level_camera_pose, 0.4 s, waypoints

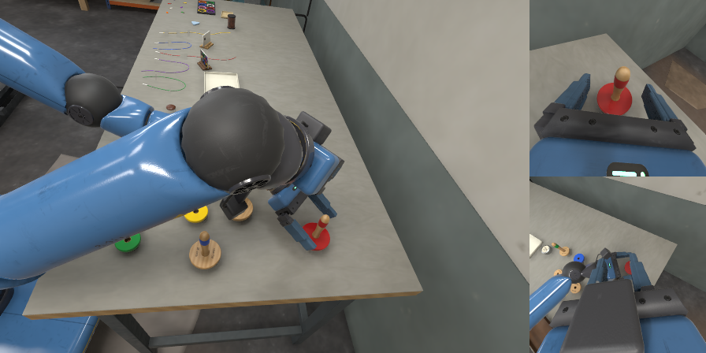R 119 269 283, 55 60 58, 73 0 -69, 42. L 193 500 309, 72 47 -51, -58 0 -81, 92. Camera 558, 11 74 66, 99 -14 0
R530567321555560558573500431042 L548625327572547449442500419092

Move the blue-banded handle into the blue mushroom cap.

R521571318553560560574500433042 L535611328571547448442499419092
